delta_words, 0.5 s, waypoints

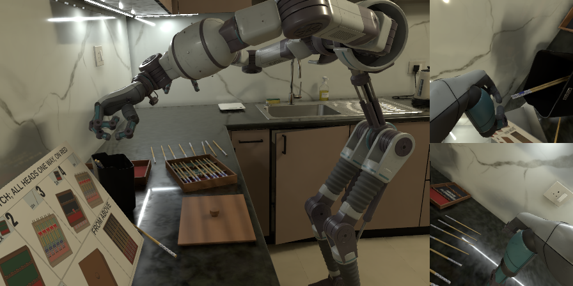R -164 218 1690, 0 100 0, -98 0 -18, 119, tips 21 -14 152, 30 130 154, 6 130 154. L -278 242 915, 6 72 -69, 96 14 22, 0, tips 24 -43 133, 27 -73 135, 9 -54 91. Base. Camera 1284, -1 28 96, 100 4 0

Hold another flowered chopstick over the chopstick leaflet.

R right 0 tipaway 0i500500500m500500500 L left 10 down 31 away 3 tipnear 4 cw 28 tipleft 21t500500501i500500501m500500502 B500500500
